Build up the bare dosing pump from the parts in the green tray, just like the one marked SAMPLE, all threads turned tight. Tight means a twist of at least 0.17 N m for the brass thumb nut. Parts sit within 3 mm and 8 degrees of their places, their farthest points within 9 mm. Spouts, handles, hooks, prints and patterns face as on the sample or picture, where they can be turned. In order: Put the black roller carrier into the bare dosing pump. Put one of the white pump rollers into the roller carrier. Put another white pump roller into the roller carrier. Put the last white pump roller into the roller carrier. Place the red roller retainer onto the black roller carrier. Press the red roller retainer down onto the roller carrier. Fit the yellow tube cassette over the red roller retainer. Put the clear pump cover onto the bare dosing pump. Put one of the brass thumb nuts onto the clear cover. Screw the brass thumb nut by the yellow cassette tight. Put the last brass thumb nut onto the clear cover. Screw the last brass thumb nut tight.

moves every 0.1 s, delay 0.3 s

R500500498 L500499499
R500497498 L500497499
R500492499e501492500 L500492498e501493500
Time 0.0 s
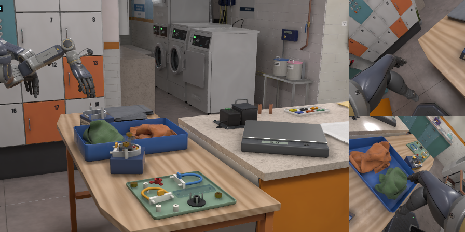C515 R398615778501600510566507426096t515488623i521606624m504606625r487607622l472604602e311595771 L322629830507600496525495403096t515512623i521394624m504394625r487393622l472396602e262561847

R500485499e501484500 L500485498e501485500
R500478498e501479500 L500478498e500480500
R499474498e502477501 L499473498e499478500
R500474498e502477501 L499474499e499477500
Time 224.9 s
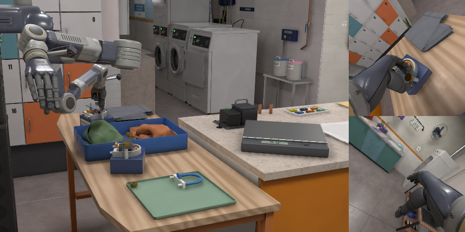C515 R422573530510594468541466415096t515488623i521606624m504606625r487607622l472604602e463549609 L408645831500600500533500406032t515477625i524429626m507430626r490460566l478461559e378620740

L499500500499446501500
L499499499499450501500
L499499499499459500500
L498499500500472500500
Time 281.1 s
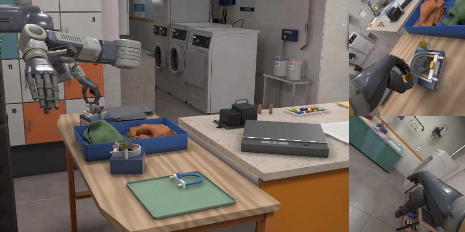C515 R422573530510594467541466415096t515488623i521606624m504606625r487607622l472604602e463549609 L389645857500600500400500504028t516476625i524433625m506433624r490458556l478458551e367594789

L499499500500447501500t499500500i500499500m500498501r500502506
L499499500500448501500r501502506l501503504
L499499500501449500500i500499500r500500502l501502503
L499499501501449500500r500500502l501501503
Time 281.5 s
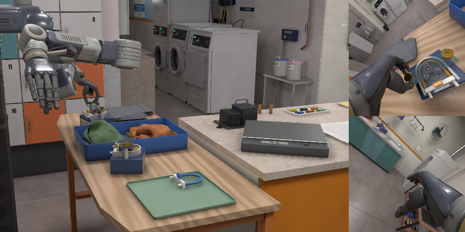C515 R422573530510594467541466415096t515488623i521606624m504606625r487607622l472604602e463549609 L389645857500600499425499434030t516476624i524431625m506432624r490459558l478459553e374609771

L500499501500449500500r500500502
L500499501500449500500
L500499501500448500500r500500502l500500502
L499500500500447501500r500500502
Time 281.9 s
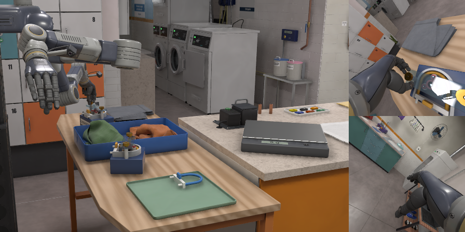C515 R422573530510594467541466415096t515488623i521606624m504606625r487607622l472604602e463549609 L388645857500600500492500400031t515476624i524430625m506430625r490460563l479461557e379615757

L499500500499447501500
L500499500499447500500
L499499500499446500500
L498498500500450501500
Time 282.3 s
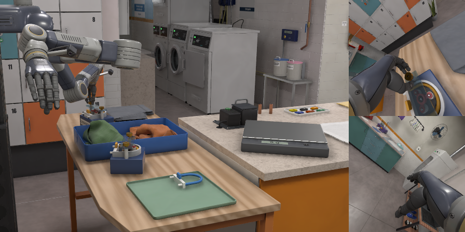C515 R422573530510594468541466415096t515488623i521606624m504606625r487607622l472604602e463549609 L388645857500600500565500424031t515476624i524430625m506430625r490460565l478461559e389610759

L499498501500459501500
L499498500500472500500
L498498499500486500500
hold
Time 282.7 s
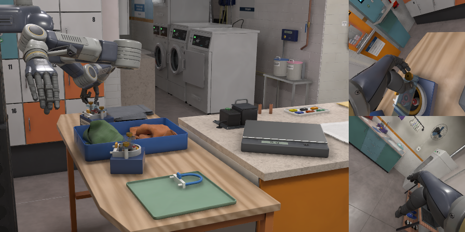C515 R422573530510594467541466415096t515488623i521606624m504606625r487607622l472604602e463549609 L389645857500600500599500489031t515476624i524430625m506430625r490460566l478461559e397595775

hold
hold
L500500500500501499500t500492500i500507500m500508500
L499500500t500488500i500511500m500512500
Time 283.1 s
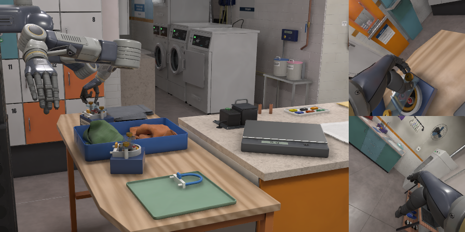C515 R422573530510594467541466415096t515488623i521606624m504606625r487607622l472604602e463549609 L388645857500600500600500508031t515476624i524430625m506430625r490460566l478461559e396586783

L499499499500501500500i500511500m500508500
L499499499500502500500t500496499i499499500m500500499
L499500499500506500500t501491496i499499498m500502497r500499498l501499498
L499500499500512500500t501489496i499501498m500504497r500500497
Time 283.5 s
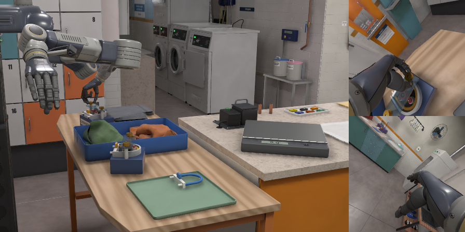C515 R422573530510594467541466415096t515488623i521606624m504606625r487607622l472604602e463549609 L388645857500600500600500507020t515472625i524436626m506436626r490460566l478461559e396586783

L499500499500526500500t500492497m500503498r500500497l501499497
L499499499500539500500t499492498r500500497
L499499499500547500500m500504499r500500497l500500498
L499499500500551500500t499491497i499503499r500500497l500500498
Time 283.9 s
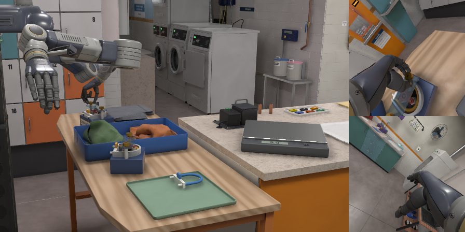C515 R422573530510594467541466415096t515488623i521606624m504606625r487607622l472604602e463549609 L389645857500600500600500492020t516470624i524435625m506436625r490460563l479460557e396590780

L499499500500553500500t500490497i499504499m500505498r500500497l500500498
L499499500501554500500l500499498
L499499500501553499500t500489497i500505499m500506498r500499497l500499498
L500499500500551500500l500499498
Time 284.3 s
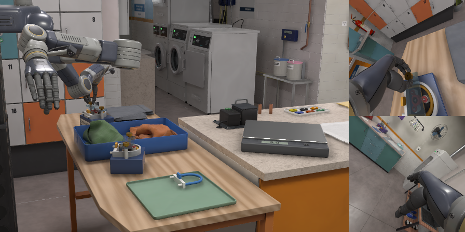C515 R422573530510594467541466415096t515488623i521606624m504606625r487607622l472604602e463549609 L389645857500600499570499429020t515470624i523435625m506435625r490460560l479460555e392606764

L500499500500551500500l500499498
L500499500500551499500i499504499r499499499
L501499500500552499500
L501499500500553500500
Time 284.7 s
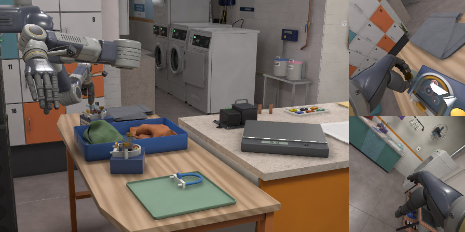C515 R422573530510594468541466415096t515488623i521606624m504606625r487607622l472604602e463549609 L389645857499600499499499400020t515470624i524436625m506436625r490459557l478459552e383614756

L501499500500554499500r500498499
L501499499500554499500
L501499499500553499500
L501499499500551499500
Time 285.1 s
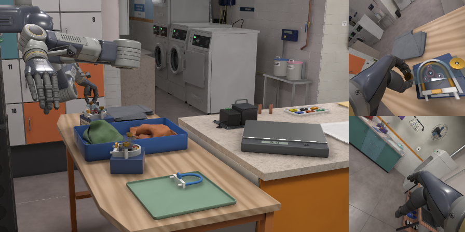C515 R422573530510594468541466415096t515488623i521606624m504606625r487607622l472604602e463549609 L388645857499600499429499429020t515471624i523436625m506436625r490458556l478458551e376612765

L501499499500547499500
L501499499500540500500
L501499498500530500500
L501499498500516500500
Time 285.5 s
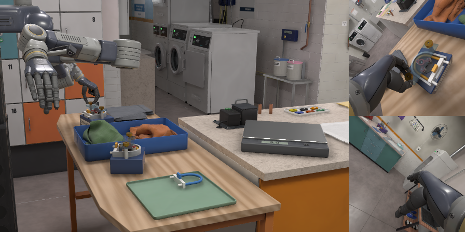C515 R422573530510594467541466415096t515488623i521606624m504606625r487607622l472604602e463549609 L388645857500600500400500499020t515471624i523437624m506437625r490457556l478458551e369600783

hold
hold
L501499498499499500500t499489497i500502500m500503499
L501499498499497500500t500495499i500501500m500501500
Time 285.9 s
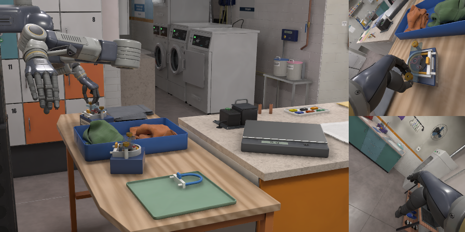C515 R422573530510594467541466415096t515488623i521606624m504606625r487607622l472604602e463549609 L388645857500600501406500534020t516471624i523436625m506437625r490457556l478458551e365585795

L502499498500493500500t500501500i500499500m500499500
L502499498500486500500t500502500i500498500m500499500
L501499498500474501500t500503500i500497500m500497500
L500499498500462501500t500503500i500497500m500496500
